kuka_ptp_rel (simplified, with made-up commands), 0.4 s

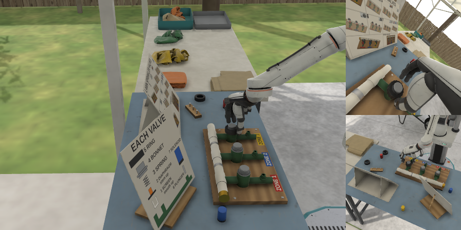R joints -3 26 100 -68 69 91, 654 -113 936, 1 -7 -100, 19 -98 7, 65, tips 17 19 177, 35 105 178, 9 105 178, -14 61 80, -32 59 72. Torso joints 503. Base. Camera 887 1140 1723, 2 -86 -51, -100 -2 -1

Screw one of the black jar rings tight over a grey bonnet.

PTP_REL {A1 0.18, A2 1.24, A3 -3.02, A4 4.78, A5 0.02, A6 -3.66}
GRIP(59.0)
SET_thumb({thumb_x -0.7, thumb_y 6.4, thumb_z -0.5})
SET_index({index_x -1.1, index_y 1.6, index_z -0.6})
SET_ring({ring_x 0.2, ring_y -2.1, ring_z 6.0})
SET_little({little_x -0.5, little_y -1.0, little_z 2.0})
